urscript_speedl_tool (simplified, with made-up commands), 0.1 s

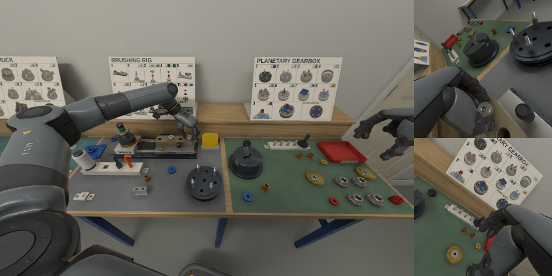R 445 256 263, 0 100 0, 9 0 100, 62, tips 17 7 124, 27 86 125, 6 86 125, -13 40 67. L -87 450 510, 0 100 0, -98 0 20, 25, tips 17 -25 123, 25 -66 125, 6 -66 124, -13 -42 57. Base. Head 15 42. Camera 1401, 0 67 74, 100 0 0

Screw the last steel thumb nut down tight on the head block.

right: speedl(in_tool([0.000, 0.000, 0.000, 0.00, 0.00, 0.00]), a=5)
right: rq_move(89)
right: set_thumb([0.000, 0.000, 0.000])
right: set_index([0.000, 0.000, 0.000])
right: set_middle([0.000, 0.000, 0.000])
right: set_ring([0.000, 0.000, 0.000])
left: speedl(in_tool([0.000, 0.000, 0.000, -0.01, 0.00, -1.69]), a=5)
left: rq_move(167)
left: set_thumb([0.000, 0.018, 0.000])
left: set_index([0.006, -0.042, 0.000])
left: set_middle([0.000, -0.022, 0.000])
left: set_ring([0.000, 0.002, 0.023])
set_base([0.000, 0.000, 0.00])
set_head([0.00, 0.00])
